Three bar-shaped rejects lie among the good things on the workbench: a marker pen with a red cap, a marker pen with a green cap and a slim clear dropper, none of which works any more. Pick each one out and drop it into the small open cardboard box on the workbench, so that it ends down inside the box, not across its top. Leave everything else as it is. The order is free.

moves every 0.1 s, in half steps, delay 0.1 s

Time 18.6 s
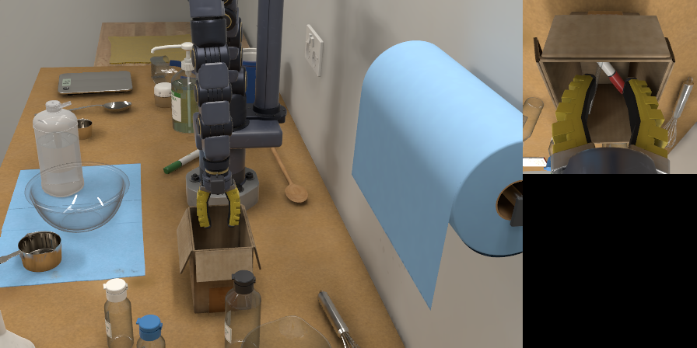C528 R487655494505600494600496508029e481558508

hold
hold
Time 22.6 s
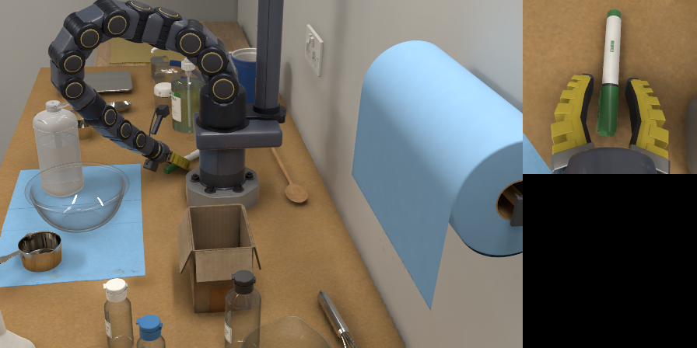C528 R455683600546563563583494445033e413614545

R500500500500500500474
hold
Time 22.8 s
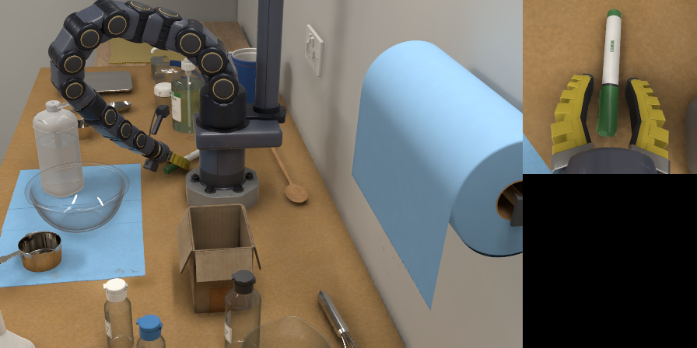C528 R455683600546563563583495445032e413614545

hold
hold
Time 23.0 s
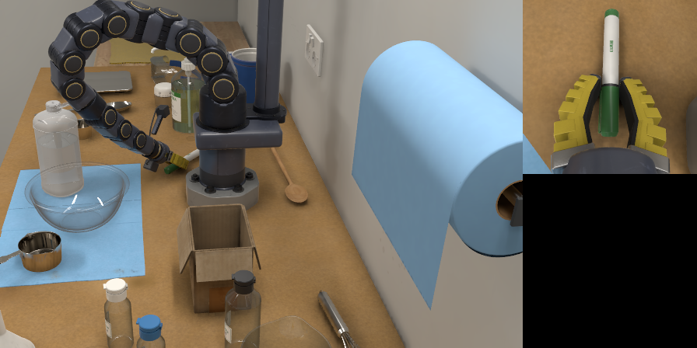C528 R455683600546563563583494445016e413614545

hold
hold
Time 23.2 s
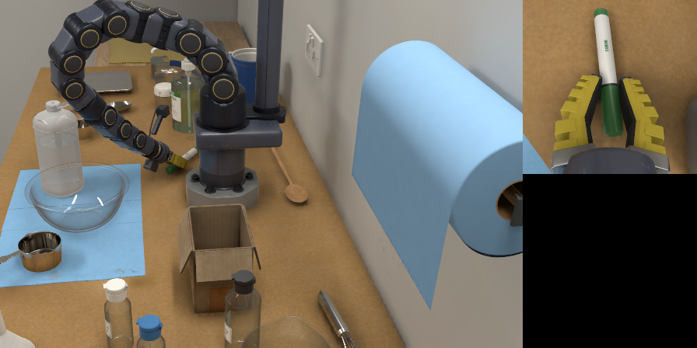C528 R455683600546563563583494445015e413614545

R496478485502498494500
R492454470502498487500
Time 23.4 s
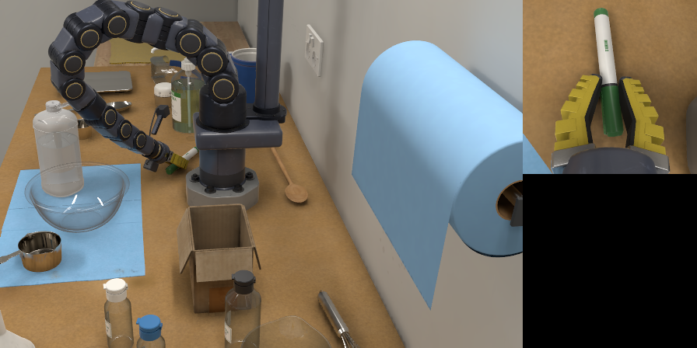C528 R455683599546562563583494445015e412612544

R488434449501496481500
R486416435502494477500
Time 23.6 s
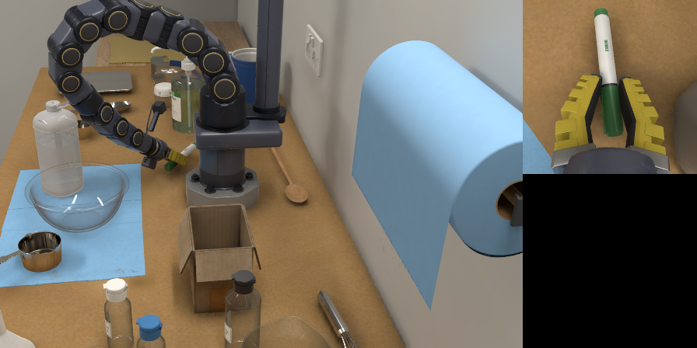C528 R454678596548560564584491446015e412608544

R485410425501492478500
R488414422499492482500
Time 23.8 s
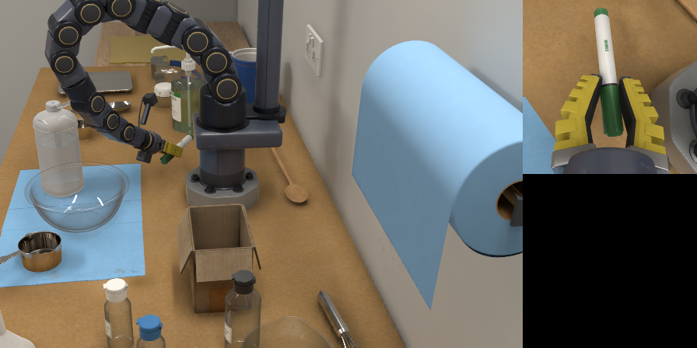C528 R452669589551555566584485448015e411597542

R492418415495490486500
R496424410490488493500
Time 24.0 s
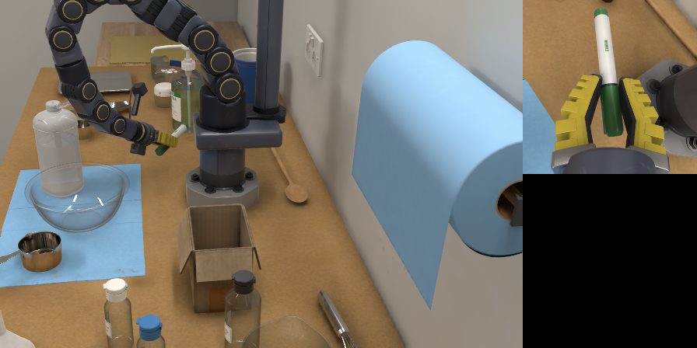C528 R450657578552552568585478452015e416581538

R502430405487488501500
R506438400482490507500
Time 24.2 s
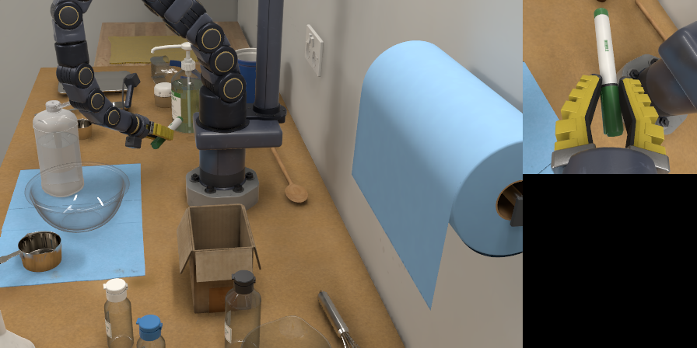C528 R450649568549555568587475457015e422570534

R511444397478492513500
R517448396476496520500
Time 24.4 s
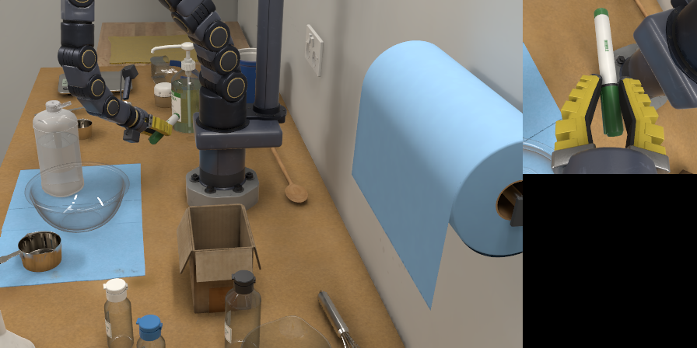C528 R451642557544561565589476462015e430561532

R524450396472498524500
R530454398471502526500
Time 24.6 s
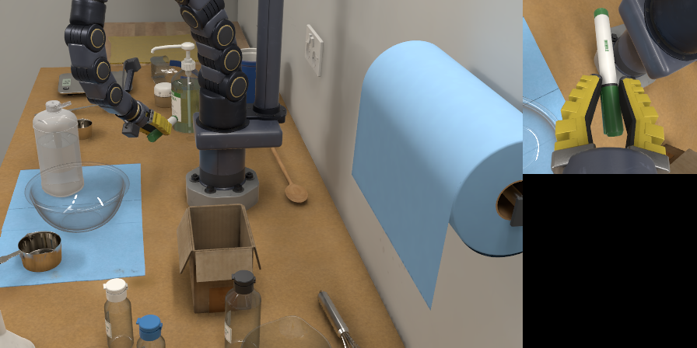C528 R453636545538571559592480466015e439552531

R538458401471506526500
R543460400468508526500
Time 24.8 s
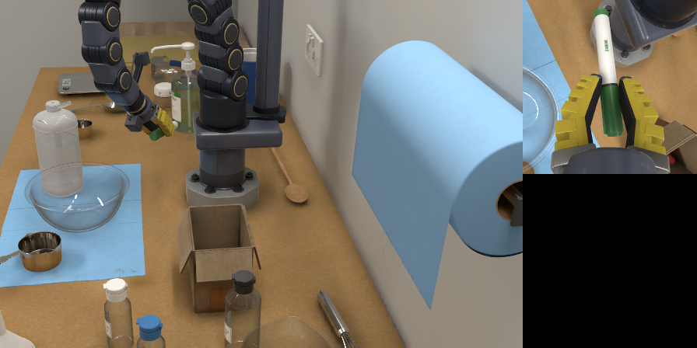C528 R457631534530581550593486467015e447546530

R549466399467510525500
R555474401467512521500
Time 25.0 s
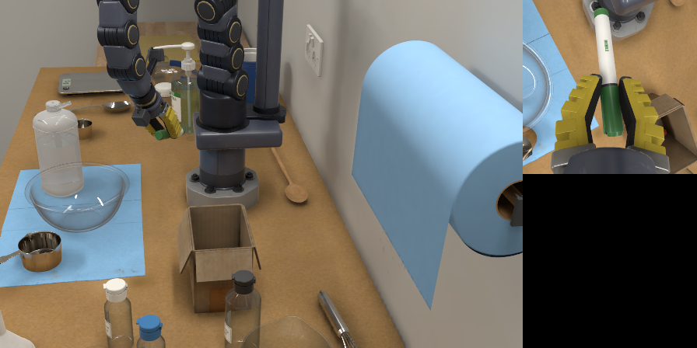C528 R462626522523589539593491466015e456540530

R559486402467512521500
R562498402467510521500
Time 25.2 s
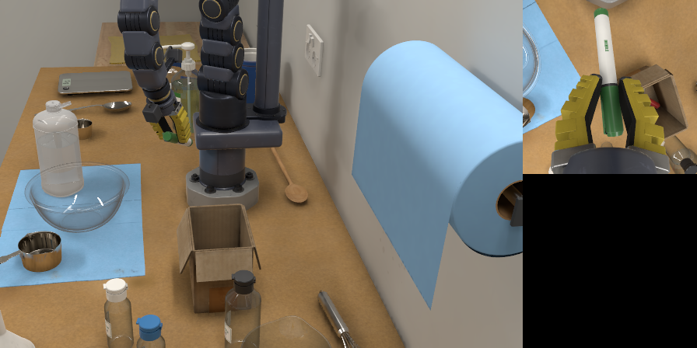C528 R468624511517595527592494462015e465538528

R564510406467508521500
R562518409466508522500
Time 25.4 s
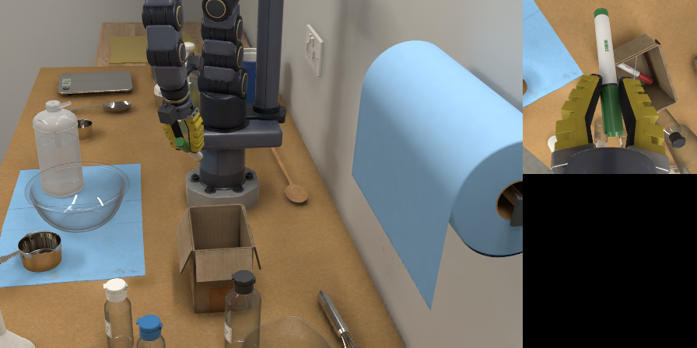C528 R476624500510598514592496460015e474537524

R555522418469504519500
R546522434475502517500
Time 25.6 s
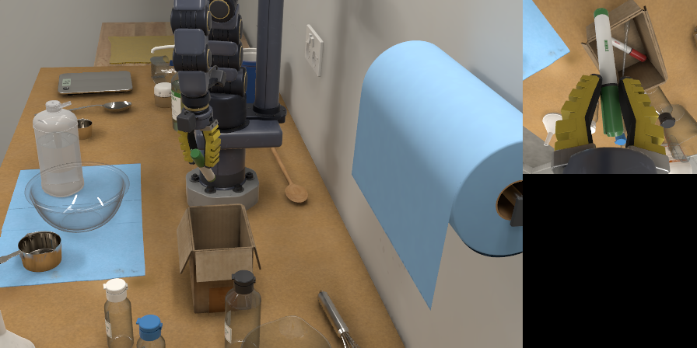C528 R483626490502600502591499458015e484539520

R524516463485502511500
R505508489
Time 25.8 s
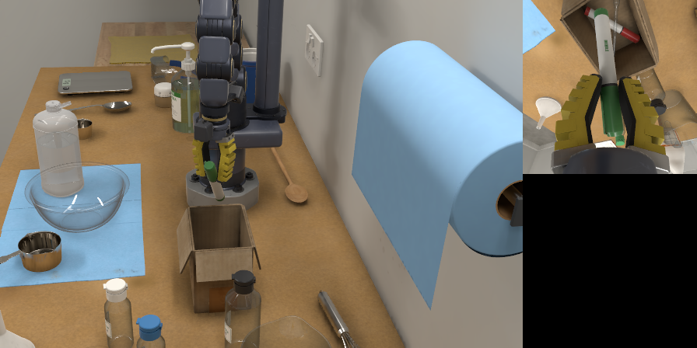C528 R487627485498600495591500458015e488540519

hold
hold
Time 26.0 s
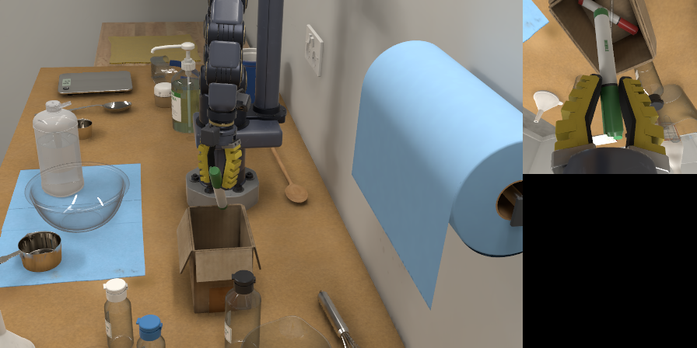C528 R488628484496600492591500457015e490540518

hold
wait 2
R497500500
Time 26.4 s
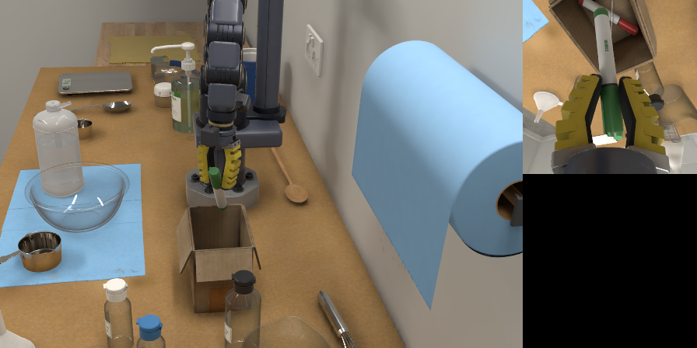C528 R488628484496600492591500458015e490540518

hold
hold
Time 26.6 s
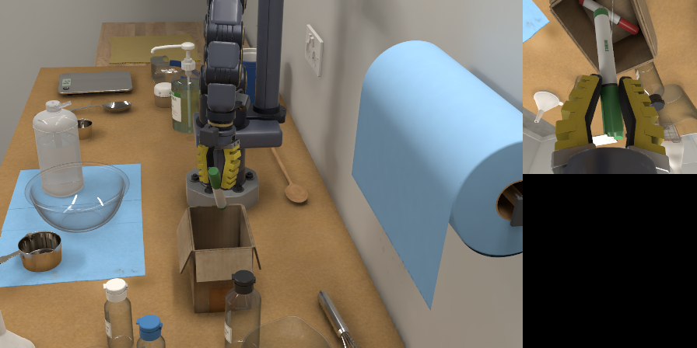C528 R487628484496600492591500457015e490540518

hold
R499536502
R498570506
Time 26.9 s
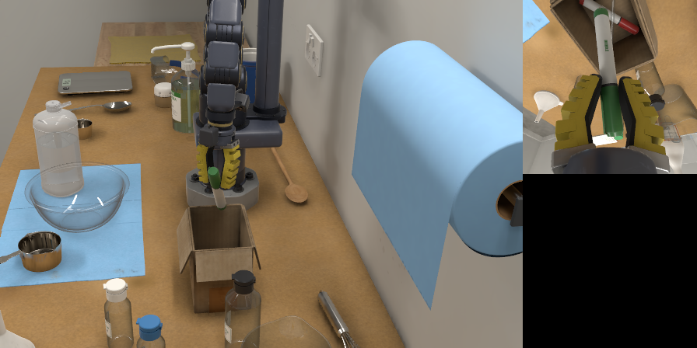C528 R487629484496600492591500458015e490542516

R500582507
R499578502
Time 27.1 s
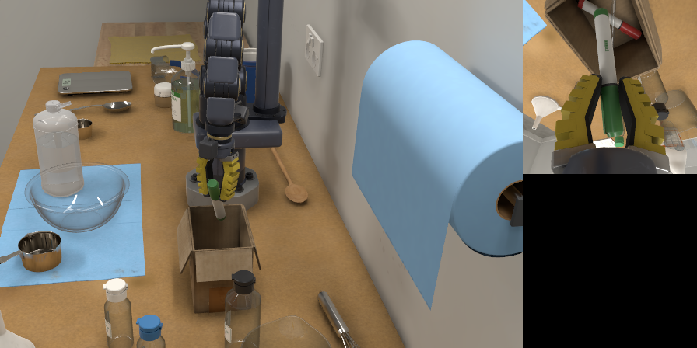C528 R487638484496600492591500458015e490548512

R498564499
R500546500500500500522
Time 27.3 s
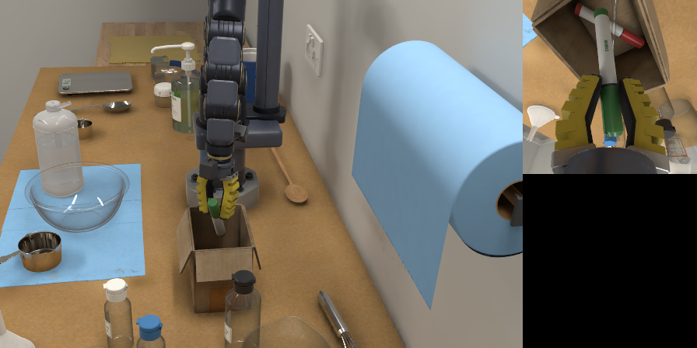C528 R487645484496600493591500458015e490551509

R500526503
hold
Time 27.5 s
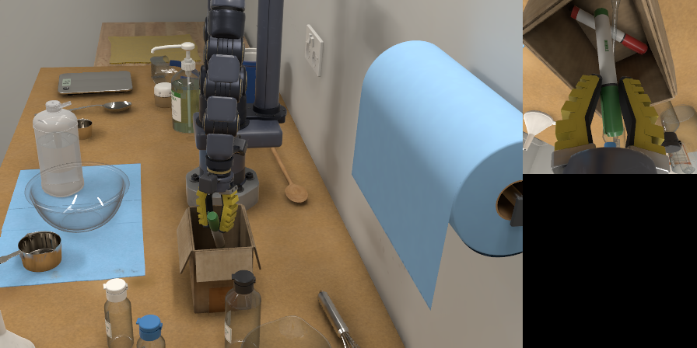C528 R487651485496600493591500458023e490556505

hold
hold
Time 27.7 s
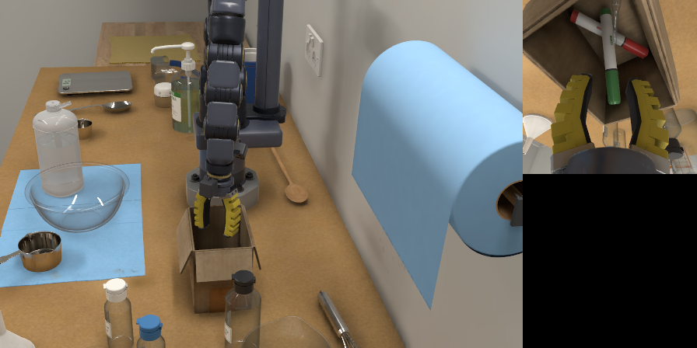C528 R487652485496600493591500458034e490556505

hold
hold
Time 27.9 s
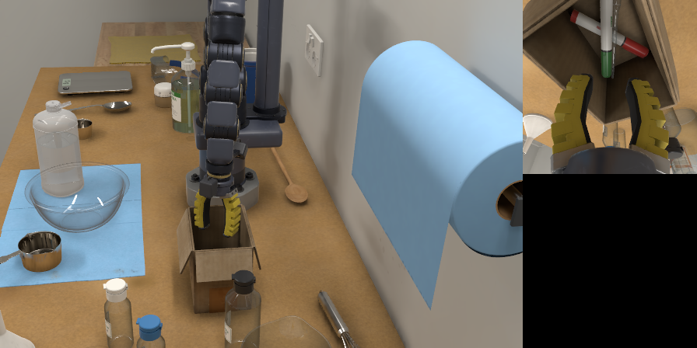C528 R487652485496600493591500458034e490556505

hold
R501500498
hold
